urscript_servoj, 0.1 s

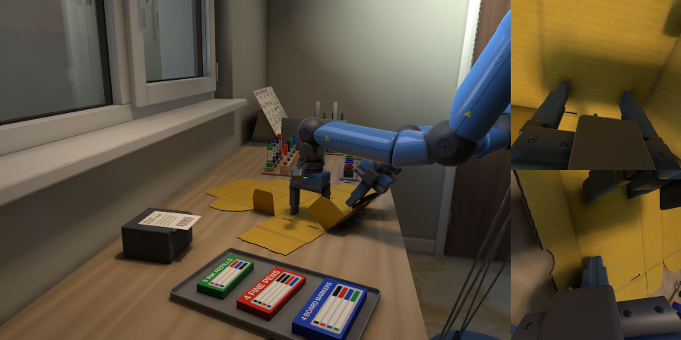R joints -47 2 94 -20 -68 -35, 451 86 38, 55 14 -83, 84 -12 54, 0. L joints -4 17 78 0 -94 -93, 536 180 15, 0 0 -100, -99 12 0, 78. Torso joints 663. Base. Camera 139 1096 414, 51 -82 -27, -85 -53 1
servoj([-0.8272, 0.0346, 1.6396, -0.3437, -1.1792, -0.6107]) # right
rq_move(255) # right
servoj([-0.0779, 0.2910, 1.3554, -0.0037, -1.6476, -1.6183]) # left
rq_move(45) # left
set_torso([0.663])
set_base([0.000, 0.000, 0.0000])

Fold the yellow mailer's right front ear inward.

servoj([-0.7285, 0.1187, 1.6056, -0.2338, -1.2774, -0.6020]) # right
servoj([-0.0794, 0.2903, 1.3264, -0.0043, -1.6214, -1.6176]) # left
rq_move(43) # left
set_base([0.000, 0.000, -0.0002])
